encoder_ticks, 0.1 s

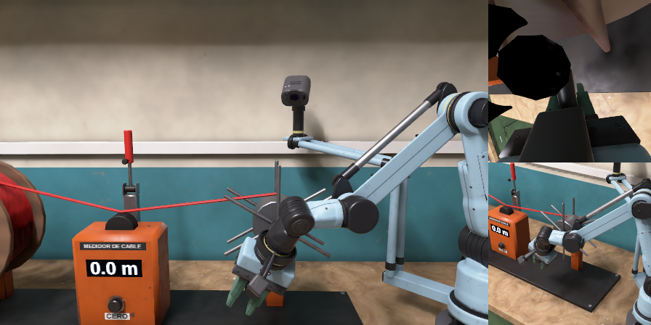R joints 33 18 129 -25 70 111, 325 -310 92, 7 -51 -86, -64 64 -43, 28. Camera 739 136 440, -68 -72 -15, -73 69 -1
2422,2248,3520,1767,2848,3307,28

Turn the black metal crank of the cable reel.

2407,2195,3580,1768,2869,3314,26
